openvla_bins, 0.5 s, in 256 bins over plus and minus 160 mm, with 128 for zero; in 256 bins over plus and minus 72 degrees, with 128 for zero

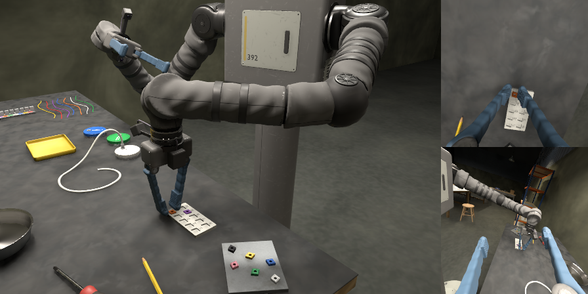R -203 -237 962, 62 44 -65, -66 -15 -73, 124. L -115 130 790, -4 90 44, 75 -26 60, 15. Camera 457, 0 -92 -40

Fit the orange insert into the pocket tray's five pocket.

128 128 128 128 128 128 255 137 81 113 115 119 147 105
